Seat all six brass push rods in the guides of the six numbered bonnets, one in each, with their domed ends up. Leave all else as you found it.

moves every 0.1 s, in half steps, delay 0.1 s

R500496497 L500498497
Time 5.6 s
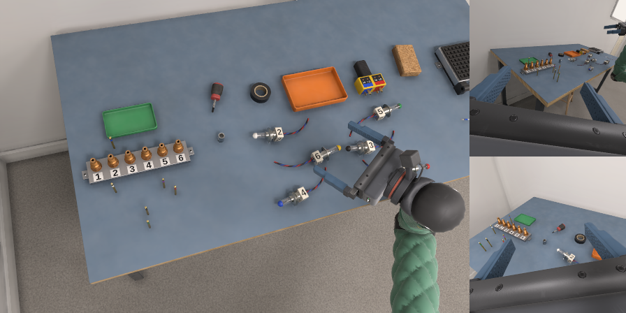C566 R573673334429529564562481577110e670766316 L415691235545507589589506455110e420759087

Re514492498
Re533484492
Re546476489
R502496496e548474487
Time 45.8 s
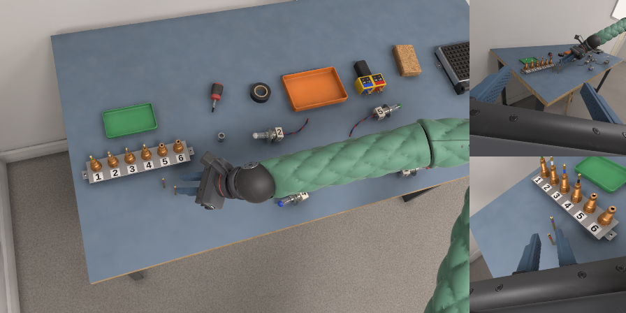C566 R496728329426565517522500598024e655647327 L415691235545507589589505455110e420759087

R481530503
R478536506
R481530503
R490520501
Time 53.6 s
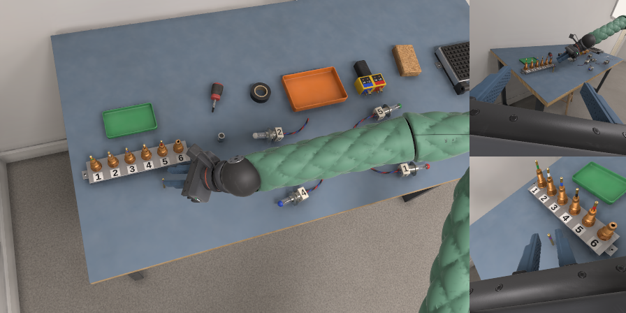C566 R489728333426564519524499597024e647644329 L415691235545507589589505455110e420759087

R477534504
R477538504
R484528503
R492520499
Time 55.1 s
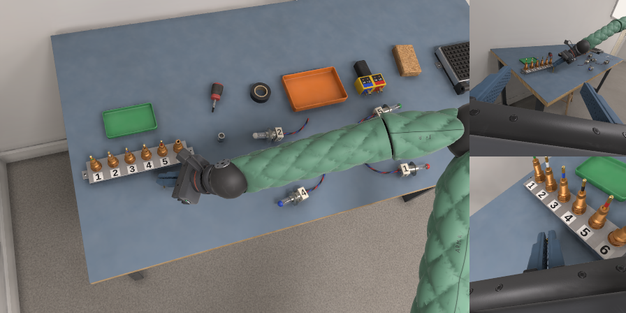C566 R483738335426565519524500597004e639650333 L415691234545507589589505455110e420759087

R504452507500508500500
R509432522500518500500e497462484
R513424539500526500500e501464483
R516432558500532500500e499474487
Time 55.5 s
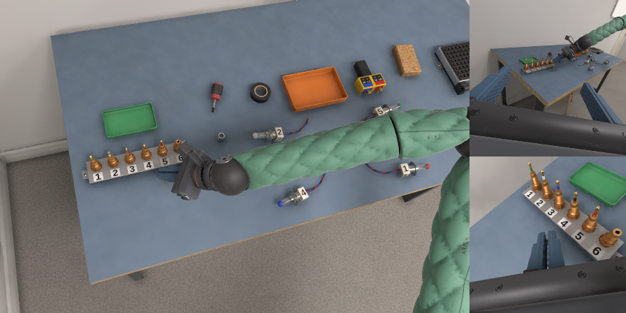C566 R484730337427565524531500595004e641646331 L415691235545507589589505455110e420759087

R521446572500534500500e498484491
R525462580500532500500
R525476580502528499500
R520494565502522499500
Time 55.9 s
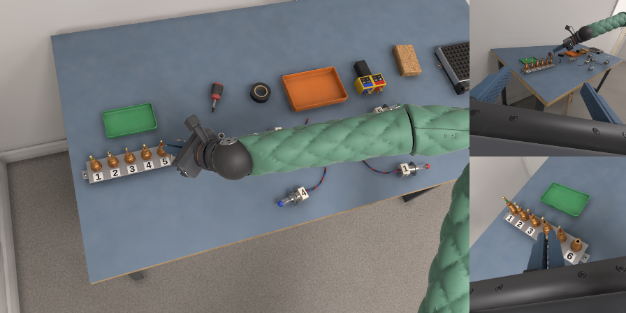C566 R488718352435565539552500586004e645643328 L415691234545507589589505455110e420759087

R514506543503514500500
R507514523501508502500
R504516510
hold
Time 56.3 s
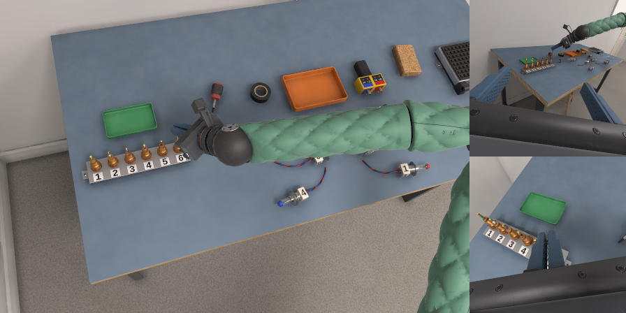C566 R491720363440565547561500579004e645644329 L415691235545507589589505455110e420759087

R503500497
hold
hold
R502498499
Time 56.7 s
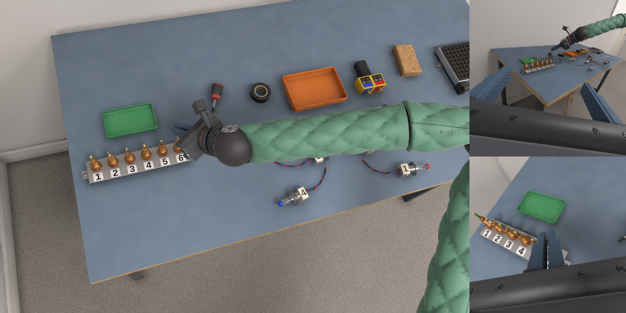C566 R491721363440564547562500579004e645645330 L415691234545507589589506455110e420759087

R503502497
R502506496
R500506497
R502506499
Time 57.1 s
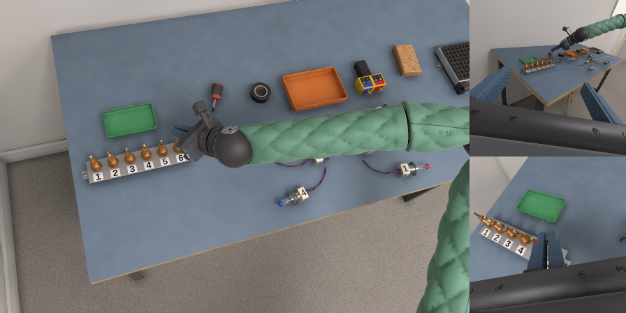C566 R491722363440565547562500579004e645646330 L415691234545507589589505455110e420759087

R502506499
R502506499
hold
hold
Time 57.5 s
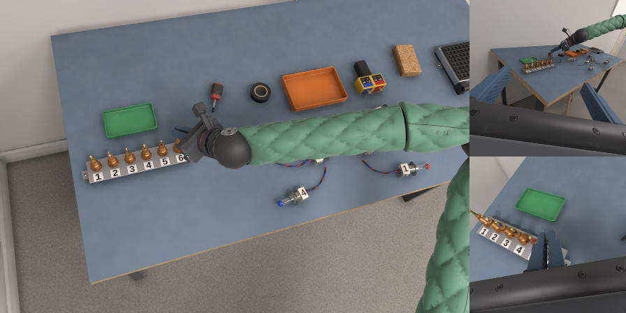C566 R491724363440565547562500579004e644647331 L415691235545507589589505455110e420759087

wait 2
R500510497
R500526497
R502534499
R502534499
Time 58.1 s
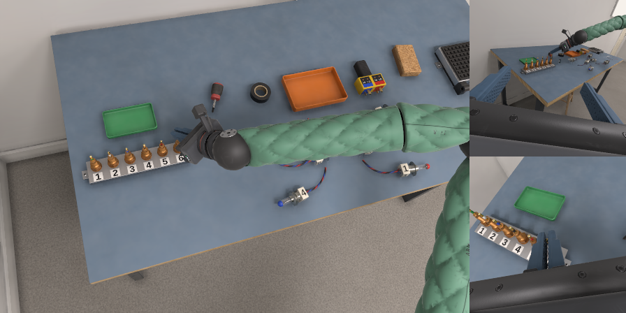C566 R491727363440565547562500579004e644648331 L415691234545507589589506455110e420759087

R502526499
R503518497
hold
hold
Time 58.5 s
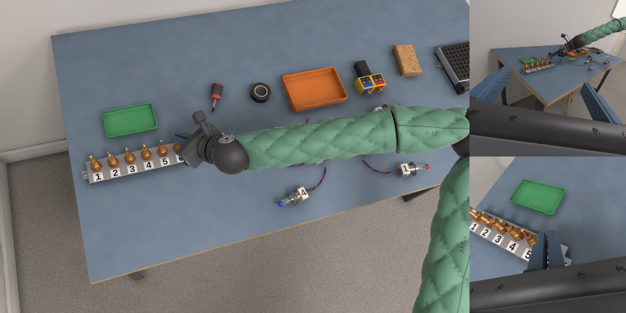C566 R491733363440564547562500579004e643652333 L415691234545507589589506455110e420759087

R500498497
hold
R500498497500500500520
hold
R502498499
